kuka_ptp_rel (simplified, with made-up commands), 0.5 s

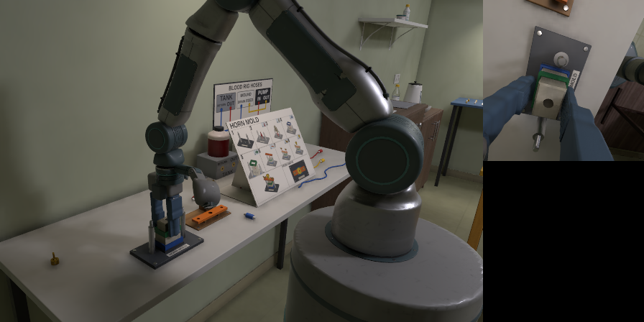R joints -25 41 115 2 28 -80, 455 203 62, -7 -1 -100, -97 -24 7, 43. Torso joints 251. Base. Camera -284 595 542, 73 -60 -33, -62 -78 5

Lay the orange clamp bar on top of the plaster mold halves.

PTP_REL {A1 -0.10, A2 -0.35, A3 0.68, A4 0.08, A5 -0.40, A6 0.03}
GRIP(49.0)
